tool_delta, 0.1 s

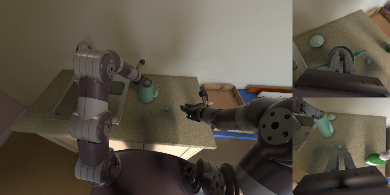R 210 519 344, -28 67 69, 93 0 38, 21. L 2 540 565, 47 77 43, 68 0 -73, 17. Base. Camera 708, 0 78 62, 100 0 0

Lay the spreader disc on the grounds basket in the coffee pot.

R500500500 L496500505500500500484 B500500500
